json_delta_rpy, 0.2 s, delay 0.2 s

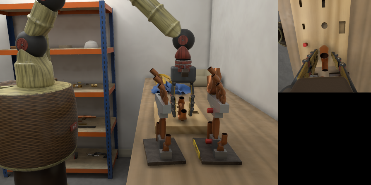R 695 -30 70, 1 0 -100, 99 13 1, 52. Camera 691 -920 345, -18 96 -22, 98 18 -2

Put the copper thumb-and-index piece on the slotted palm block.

{"arm": {"position": {"x": -0.1, "y": 0.4, "z": -1.6}}}
